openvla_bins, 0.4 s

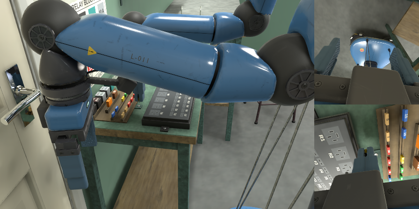R -55 -26 872, 3 86 51, -98 -8 20, 4. L -126 93 472, 4 86 51, -5 -51 86, 94. Base. Camera 1303, -4 -86 -51

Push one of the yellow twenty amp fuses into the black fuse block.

191 142 99 128 128 128 0 128 128 128 128 128 128 255 128 128 128
